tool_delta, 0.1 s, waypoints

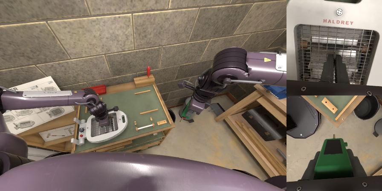R 231 449 232, 0 100 0, 48 -1 88, 42. L -242 668 251, 0 100 0, 27 0 -96, 3. Base. Head 5 54. Camera 741, 0 81 59, 100 0 0

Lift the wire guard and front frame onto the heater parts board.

R500500500500500500489 L500500498500500499497 B500500500 E499498
